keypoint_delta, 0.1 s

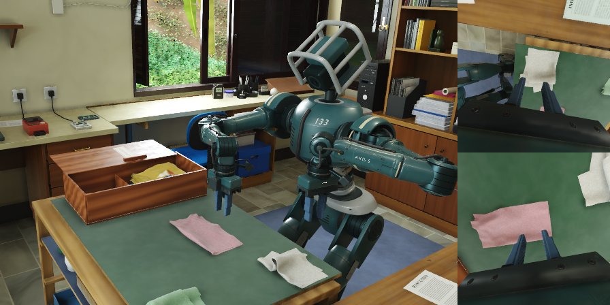R 2 632 1306, -2 100 1, 65 2 -76, 32. L 260 573 1162, -1 100 -1, -86 -2 -51, 34. Base. Camera 764, 1 32 95, 100 -3 0

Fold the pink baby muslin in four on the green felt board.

R501506489506501498499499493 L506499491503501501503499500 B500500500
